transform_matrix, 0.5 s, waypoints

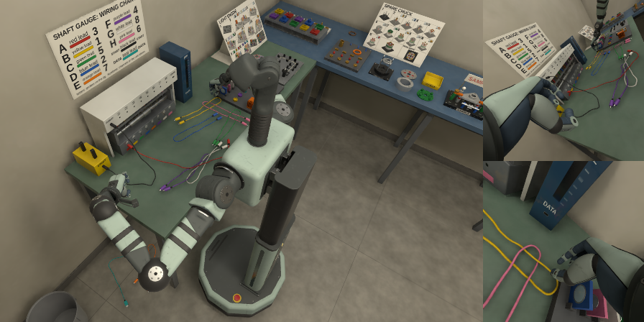R 570 -489 913, 2 14 -99, 99 -16 -1, 6, tips 13 26 104, 13 52 106, 5 37 62, -8 34 55. L 392 302 1100, 4 -41 -91, -67 67 -33, 14, tips 14 -21 90, 14 -58 92, 5 -37 62, -8 -34 56. Base. Camera -227 671 2106, 27 -56 -79, -84 -53 8
right matrix: 0.163 0.986 0.016 0.570 0.977 -0.164 0.137 -0.489 0.137 -0.007 -0.990 0.913; gripper: 0.006; thumb: 0.013 0.026 0.104; index: 0.013 0.052 0.106; middle: 0.005 0.037 0.062; ring: -0.008 0.034 0.055
left matrix: -0.745 -0.665 0.045 0.392 -0.621 0.669 -0.408 0.302 0.242 -0.332 -0.912 1.100; gripper: 0.014; thumb: 0.014 -0.021 0.090; index: 0.014 -0.058 0.092; middle: 0.005 -0.037 0.062; ring: -0.008 -0.034 0.056
base: 0.000 0.000 0.000

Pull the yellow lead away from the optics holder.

right matrix: 0.171 0.985 0.013 0.577 0.980 -0.171 0.101 -0.485 0.102 -0.005 -0.995 0.869; index: 0.013 0.053 0.106; ring: -0.008 0.034 0.056
left matrix: -0.745 -0.665 0.045 0.392 -0.621 0.668 -0.410 0.302 0.243 -0.333 -0.911 1.100; gripper: 0.013; index: 0.014 -0.058 0.091; middle: 0.005 -0.037 0.063; ring: -0.008 -0.033 0.056
